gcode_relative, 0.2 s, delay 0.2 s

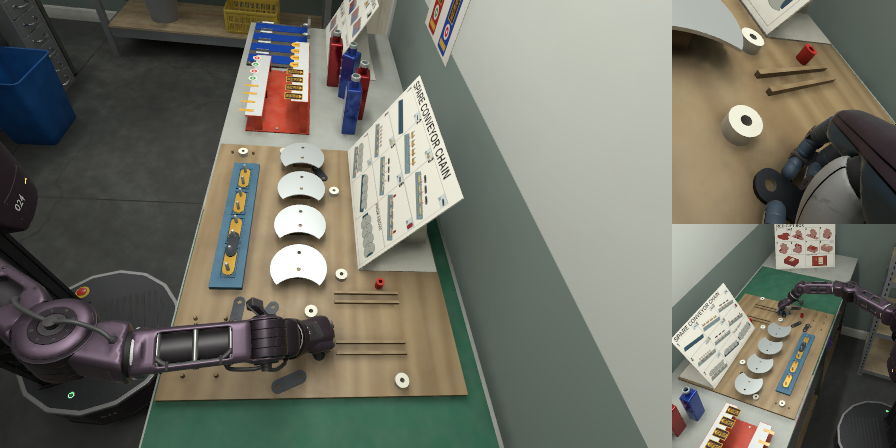R 624 -418 831, -1 5 -100, 99 16 0, 11, tips 14 22 91, 15 54 92, 5 37 59, -8 34 53, -17 33 48. Base. Camera 524 -642 1527, 27 56 -78, 94 -32 11

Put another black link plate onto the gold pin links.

G91 G1 X0.5 Y-0.2 Z3.9 A0.0 B0.0 C0.0 S0.0
M100 (thumb) -0.8 1.5 -0.7
M100 (index) 0.2 -2.7 -1.6
M100 (middle) 0.0 0.0 -0.9
M100 (ring) -0.9 0.6 -1.6
M100 (little) -0.4 1.0 -1.6
